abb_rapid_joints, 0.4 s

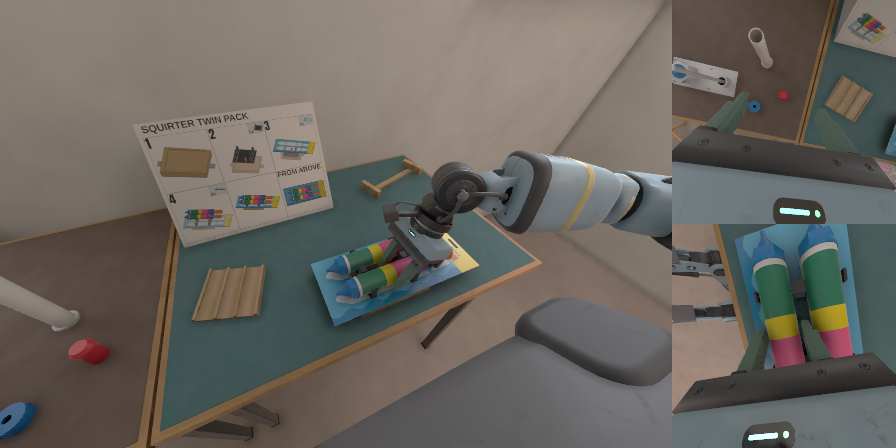R joints 113 71 -88 125 -80 68 -39, 411 -238 59, -3 42 -91, 100 0 -4, 46. L joints 145 68 -82 125 -89 99 56, 465 322 271, 41 7 -91, 1 -100 -7, 93. Torso joints 323. Base. Head -22 45. Camera 216 -31 463, 65 -27 -71, -38 -93 0
T_ROB_R: MoveAbsJ [113.1,70.6,-87.8,124.8,-79.7,67.8,-39.1], vmax, fine, tool0;
T_ROB_R: g_MoveTo 46.3;
T_ROB_L: MoveAbsJ [144.6,67.6,-81.9,125.0,-89.4,99.1,56.2], vmax, fine, tool0;
T_ROB_L: g_MoveTo 92.6;
Set_torso [322.6];
Set_base [0.0,0.0,0.0];
Set_head [-22.3,45.2];

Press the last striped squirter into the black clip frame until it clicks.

T_ROB_R: MoveAbsJ [114.0,70.7,-86.9,125.1,-78.6,69.0,-38.6], vmax, fine, tool0;
T_ROB_R: g_MoveTo 46.5;
